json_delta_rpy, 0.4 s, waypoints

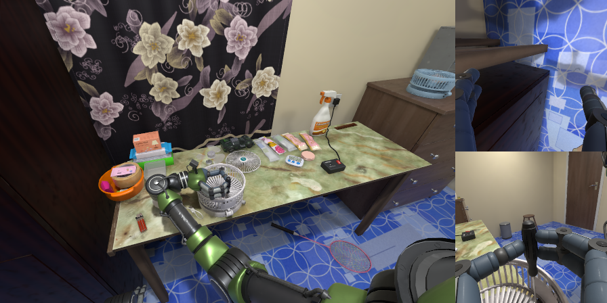R 537 -160 882, -55 -83 7, -83 55 2, 12, tips 0 -15 129, 12 13 130, -12 14 131. L 413 217 439, 50 -1 -87, -86 2 -50, 126, tips 0 75 145, 12 -74 147, -12 -74 147. Camera 116 -24 1354, 76 -23 -61, -29 -96 0

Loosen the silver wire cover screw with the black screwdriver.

{"right": {"position": {"x": 1.7, "y": -1.0, "z": -1.2}, "rotation": {"roll": 0.0, "pitch": 0.1, "yaw": 17.8}, "grip": 0.00, "thumb": {"thumb_x": 0.0, "thumb_y": 3.0, "thumb_z": -1.4}, "index": {"index_x": 0.0, "index_y": -1.7, "index_z": -0.7}, "middle": {"middle_x": 0.0, "middle_y": -2.5, "middle_z": -1.6}}, "left": {"position": {"x": 0.0, "y": -0.1, "z": 0.0}}}
